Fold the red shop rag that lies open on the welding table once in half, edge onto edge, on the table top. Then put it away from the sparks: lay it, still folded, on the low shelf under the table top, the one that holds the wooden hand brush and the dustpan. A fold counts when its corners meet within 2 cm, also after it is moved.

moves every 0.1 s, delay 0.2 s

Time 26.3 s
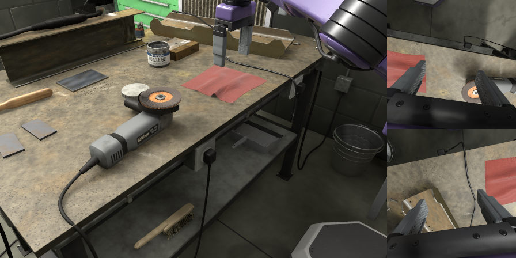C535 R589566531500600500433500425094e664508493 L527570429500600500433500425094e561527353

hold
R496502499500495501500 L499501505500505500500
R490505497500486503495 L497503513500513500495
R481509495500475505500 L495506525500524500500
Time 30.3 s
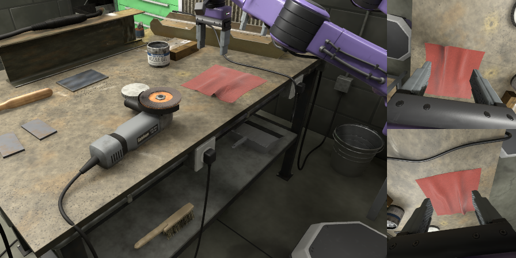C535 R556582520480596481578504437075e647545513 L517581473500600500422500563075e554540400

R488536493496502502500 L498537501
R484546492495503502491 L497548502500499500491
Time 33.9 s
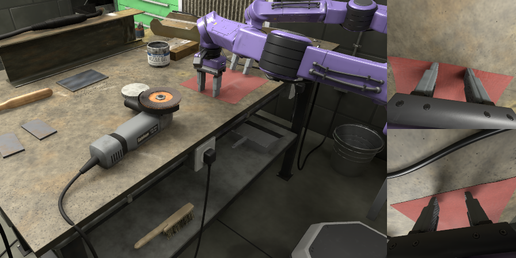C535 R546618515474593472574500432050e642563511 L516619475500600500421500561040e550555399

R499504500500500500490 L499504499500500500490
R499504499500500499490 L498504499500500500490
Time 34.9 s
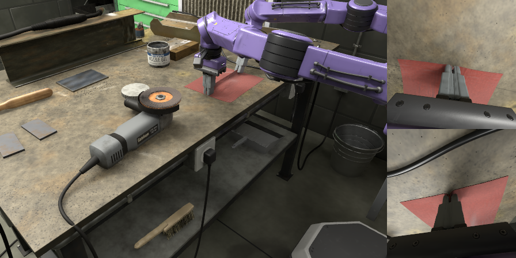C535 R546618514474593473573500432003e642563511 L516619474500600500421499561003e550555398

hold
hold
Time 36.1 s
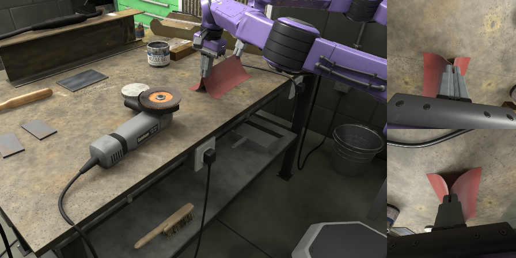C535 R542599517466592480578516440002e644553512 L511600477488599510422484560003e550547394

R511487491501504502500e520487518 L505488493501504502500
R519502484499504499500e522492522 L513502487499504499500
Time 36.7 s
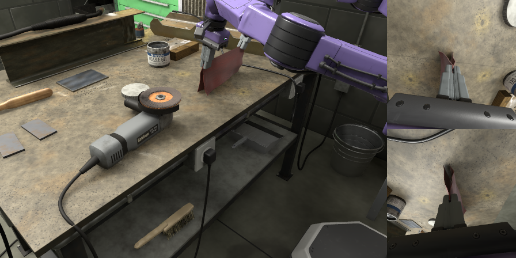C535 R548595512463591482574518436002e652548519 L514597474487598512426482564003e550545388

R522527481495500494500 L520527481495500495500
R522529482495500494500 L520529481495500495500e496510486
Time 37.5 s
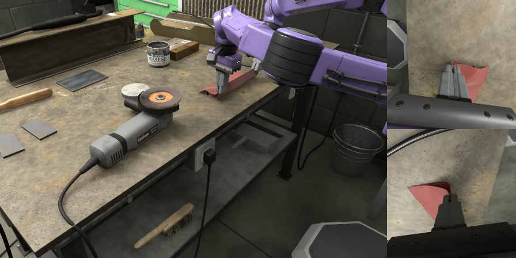C535 R561612501473593474575503434002e658551525 L526614462497600502425497566003e547550380

hold
hold
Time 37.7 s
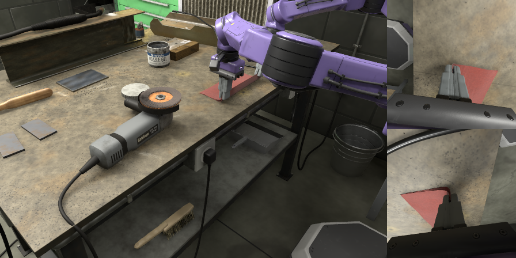C535 R563616498475593472575500434002e659552526 L529617460499600501425499566003e547550379

R502503500
hold
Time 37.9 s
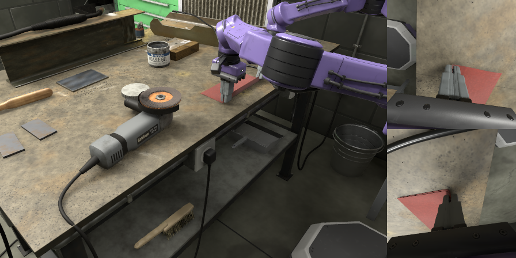C535 R564617498475593471575500434002e659552526 L529618459500600500425500566003e547550378

hold
R502498498501501500512 L502499498499500500512
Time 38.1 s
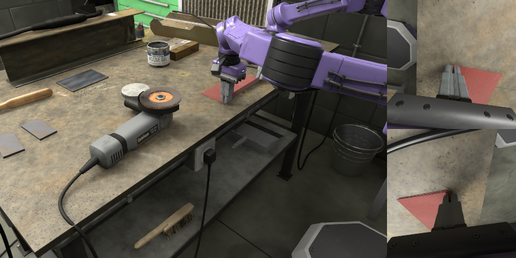C535 R564617498476593471575499434002e659553526 L529618459500600500425500566003e547550378

R503496497502501499527 L504497497499500500527
R505493494504501497500 L508493497
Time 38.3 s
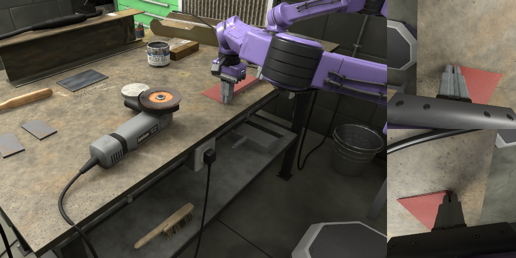C535 R564617498476593472575500434004e659553527 L529618459500600500425500566015e547550378

R506491493507501494511 L510489496500501500512
R507489492510500491500 L511487496e501496493
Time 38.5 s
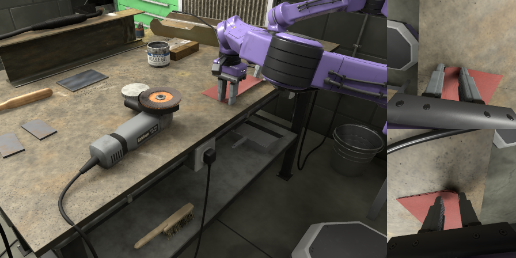C535 R565616497476593473574500433029e660551526 L530617459500600499425501566030e547550378

R507488491511500490509 L511487496500500500508e501497493
R507488493511500490500 L510488497
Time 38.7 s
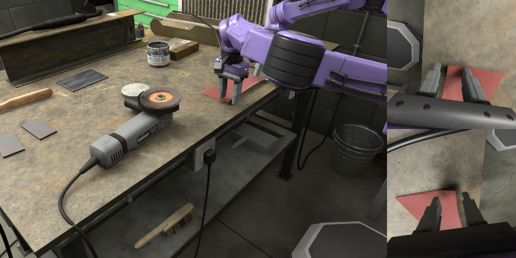C535 R566614496480595478574500433041e658548524 L532615458500600499426500567042e547549377

R506490494510500491500 L508489497
R505493497507500494500 L506492498
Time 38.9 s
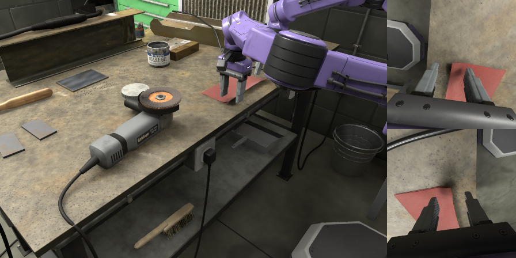C535 R567613495485598484574500433050e656545522 L534613457500600499425500567050e548549376

hold
hold
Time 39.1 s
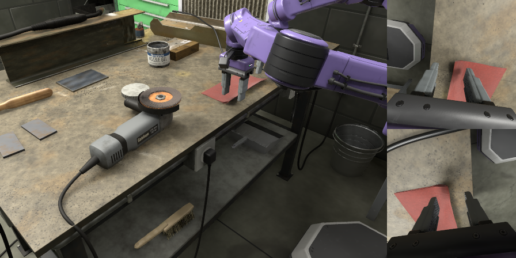C535 R568611494489599489574500433050e654543519 L535612457500600499425500567050e548548375

hold
hold
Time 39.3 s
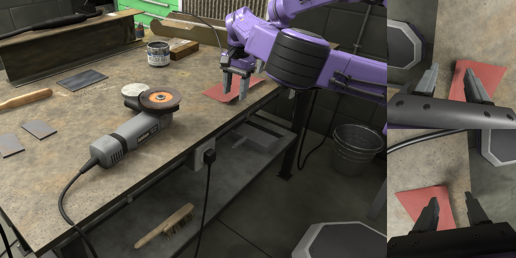C535 R568611494490599490574500433050e654542519 L535611457500600499425500567050e548548375

R496511499500500499500 L500510505501501499500
R494521498 L501519509
R494525498 L501524509
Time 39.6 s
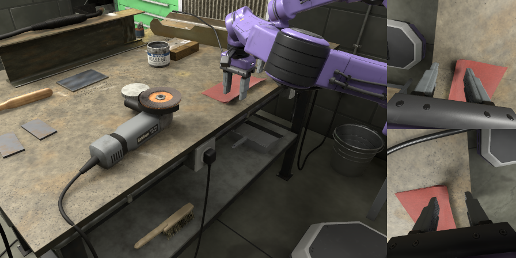C535 R568611494490599490574500433050e654542518 L535612457500600499425500567050e548548375

R497521499 L502521505
R505513494 L507513497
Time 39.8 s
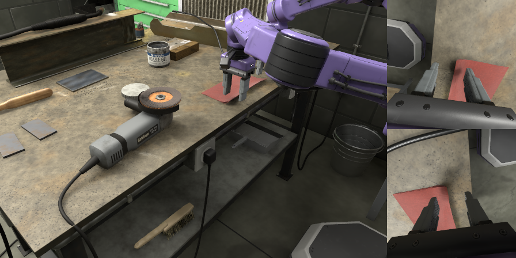C535 R567614493491599490574500433050e652544518 L535615458501600500426501567050e547549377

R513506488e507499506 L514506489
R519501483 L519501483
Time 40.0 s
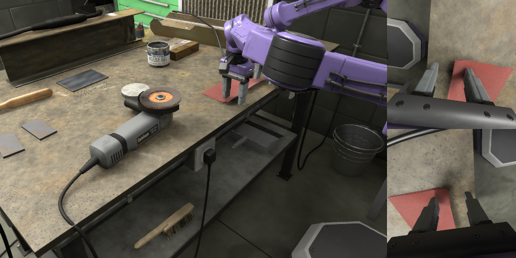C535 R566618493492599490574499433050e651545518 L535618459501600500426501567050e547550377

R521501480 L522501480e500502479
R522501480499499500500 L523501480
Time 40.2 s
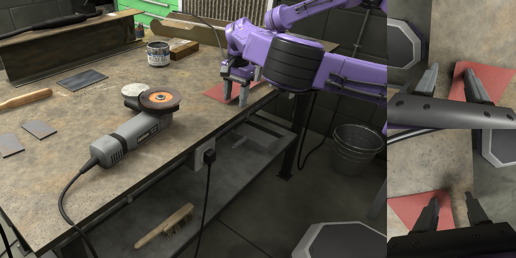C535 R569619491491599490574500433050e653545519 L538619458500600500426500567050e547550374

R522501480 L523501480
R521500481500499500500 L521500481500499500500
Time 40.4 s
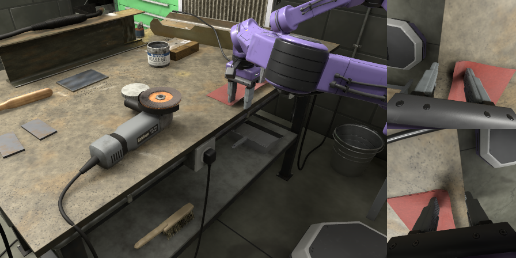C535 R572619488491599490574500433050e655543520 L541619454500600501426500567050e547550371

R519499483501500501500 L519499483501499501503
R513497489502500502500 L513497488502500502500
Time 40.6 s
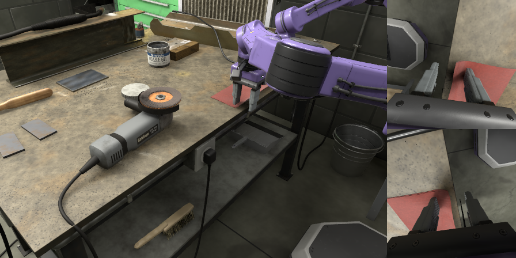C535 R575619485491599490575500433050e656541520 L545619451500600501426500567050e548550367

R507495494503500503504 L507495493503500504500
R503494497504500505500e506493501 L503494497504500505500
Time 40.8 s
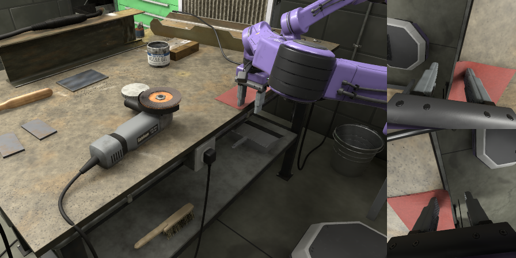C535 R578618483490599491575501433050e658539520 L548619449499600501425499567053e548550365

R501494499506500506505 L501494500506500507507
R499497502509500510500 L498497502509500509500
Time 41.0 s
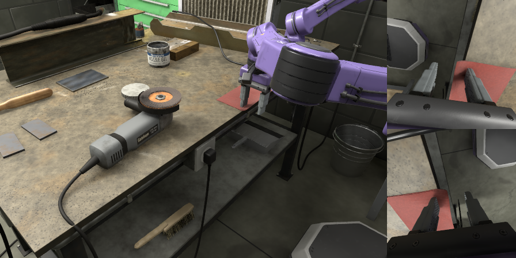C535 R579617482487599493575505434054e659538520 L549618448496600504426495567053e548550363

R496500504512500513507 L495500504512500513506
R493504506514500516500 L493504506514500515500
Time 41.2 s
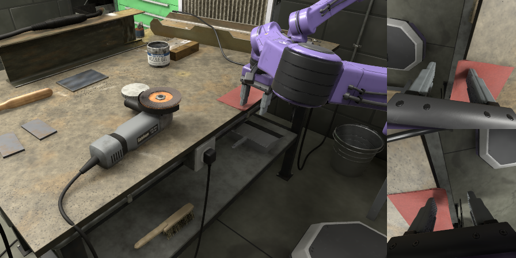C535 R580617482485599496574509434059e659536520 L549617448493600506426491567060e549550361

R492506507516499517506e501486492 L492506508515500517506
R491507508516499518500 L491507508516500518500
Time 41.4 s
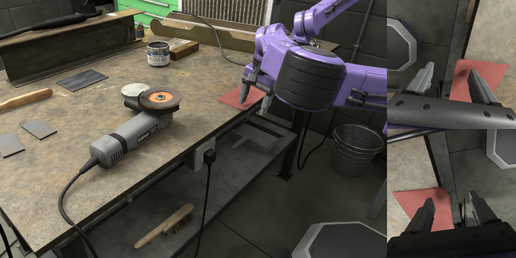C535 R579617482477597502573519435066e660534519 L548617448486598513427481565066e549551358

R491507508516500518503 L491507508516500518503e502516484
R493506506514500516500 L493506507515500516500
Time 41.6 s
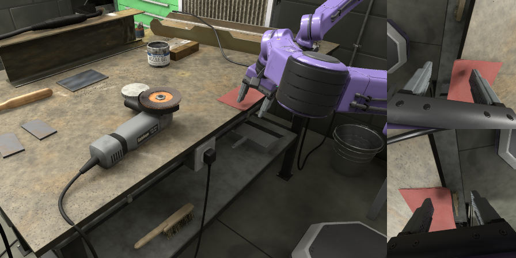C535 R577618484468594511571531437072e660532518 L547618450477595521429469563072e550553355

R494504504511500513500 L495504506512500513500
L497502504508500508500
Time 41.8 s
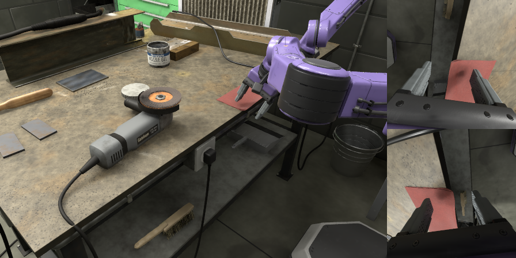C535 R576619485459589519567543440075e659530516 L545620451468590529433457560075e550555353

hold
hold
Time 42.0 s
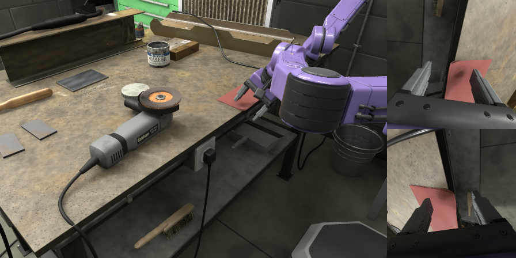C535 R575620485453585524564552443075e658529514 L544620452462586535436448557075e550557352

R500500501
R500500501501500500500
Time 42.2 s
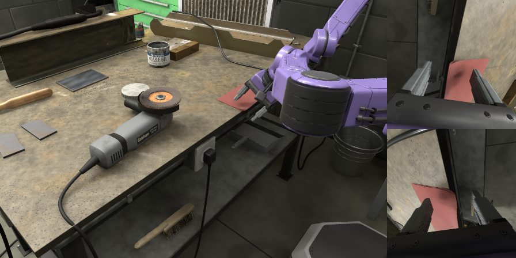C535 R575620486451584525563554444075e658529514 L544620452460584536437446556075e550557351

hold
hold
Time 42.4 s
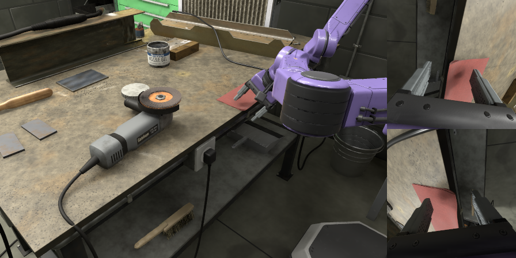C535 R575620486451584525563554444075e658529514 L544620452460584537437446556075e550557351

R494500506500500500496 L492500506500500500497
R489499512500500501481 L486499511
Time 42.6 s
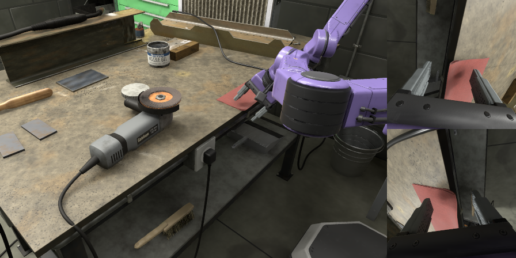C535 R575620486451583526563554444075e658529514 L544620452460584537437446556075e550557351

R490497510 L488497510499500500485
R496495505499500500486 L495495505499500500471
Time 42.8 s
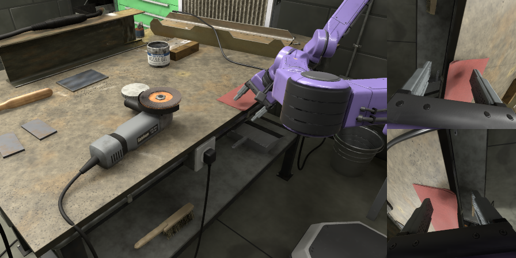C535 R574620487451583526563554444058e658529514 L543620453460584537437446556072e550557352

R502493499 L502492499
R504490496500500500485 L503490497500499500485
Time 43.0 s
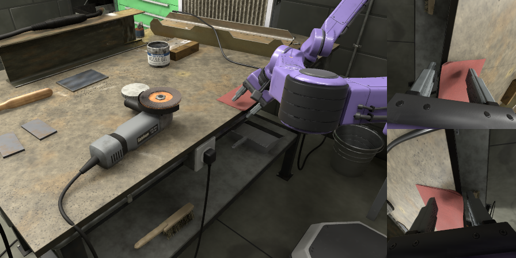C535 R572620488451584525563554444043e658529515 L541620454461585536437447557044e550556354

R505492495499500499500 L505492495
R503492497500500499486 L503491497500500500485
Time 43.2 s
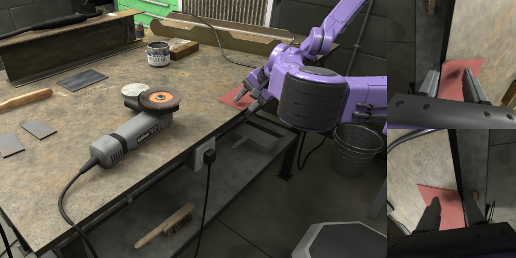C535 R573619488452584524563553443032e659529515 L542620454461585535437447557033e550556353

R505497496499500499500 L505496496499500499500
R506499495499499499485 L503495498500500499484
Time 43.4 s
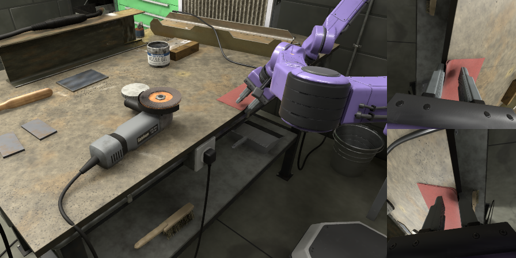C535 R574617487452584525563553443015e660528514 L543618452461585535436448557016e550555352

R506501495498500498500 L506500496499500498500
R506501495e502502503 L506501495498500498500
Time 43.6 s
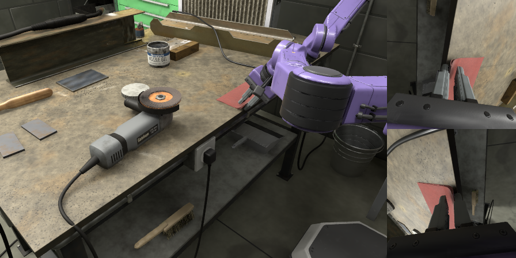C535 R574617487452584524564552443003e660527514 L543617453461585535436448557004e550555352

R503500496498500498500 L504500496498500498500
R502499498498500498500 L502499498498500498500
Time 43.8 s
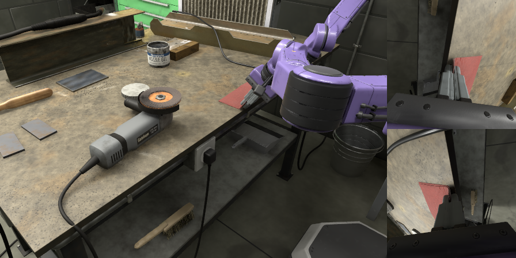C535 R575617486453585523564551443003e660527514 L544617452462586534436449557003e550555352

R500498500498500498500
L500499500499500499500
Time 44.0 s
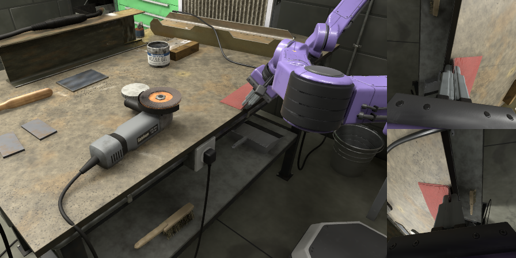C535 R576617485454586522565550442003e660527515 L545617451463587533435450558003e550555352

hold
hold
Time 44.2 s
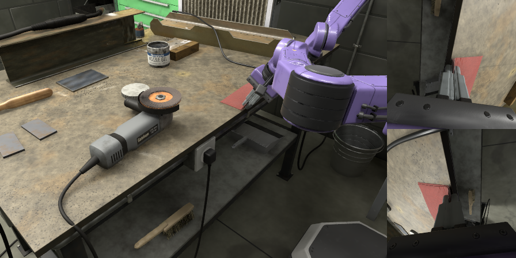C535 R576616485454586522565549442003e661527515 L545617451463587533435451558003e550555352

hold
R502490498498500497500 L501490498497500497500
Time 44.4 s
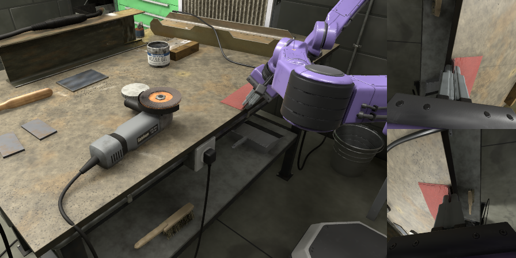C535 R576616485455587522565549442003e661527515 L545617451464587532435451558003e550555352

R503480495495500494500 L502479495494500494500
R505467490492500491500 L504466490491500490500
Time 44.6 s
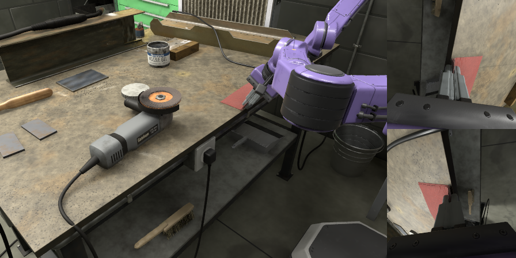C535 R576616485455587521566548442003e661527515 L545616451464588532435452558003e550554352

R507459485489500488500e510493502 L506459485489500488500
R510456478488500487500e508493501 L511457477488501486500
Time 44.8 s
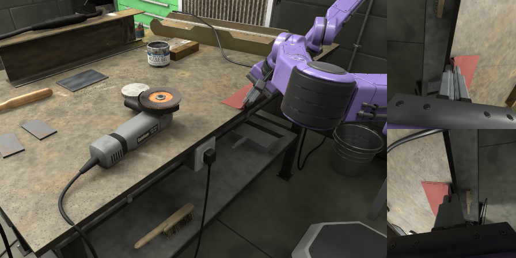C535 R577610484461590517568541439003e662526515 L545610449469591527432459561003e551552352

R514458470487500486500e505493498 L515458470487501486500e507488490
R517463464487499486500e501492494 L518462464487500486500e508492486
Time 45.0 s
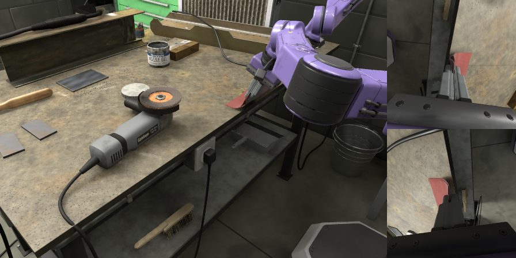C535 R578604481466593513570534437003e664525516 L546605447474594523430466563003e552549351

R519468460488499487500e499492492 L519467460488500487500
R517474464490499489500e497494492 L517473463490500488500
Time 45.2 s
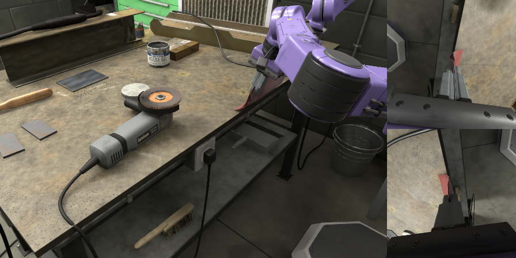C535 R580598476473596506572525435003e665523515 L549599442482597516428476565003e553548349

R514480470492500491500 L514480470491500491500
R509487481494500494500 L510487481494500494500
